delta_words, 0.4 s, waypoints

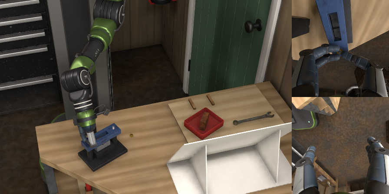R -561 1101 1056, 0 100 0, -8 0 -100, 126, tips 0 -75 146, 12 74 147, -12 74 147. L -193 1185 1072, 0 100 0, 40 0 -92, 3, tips 0 11 126, 12 -10 131, -12 -8 130. Base. Camera 1285, 0 67 74, 100 0 0

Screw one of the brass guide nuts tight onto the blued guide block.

R right 0 L right 1 up 1 away 1 ccw 56 open 12t500505502i500494500m500492500 B500500500
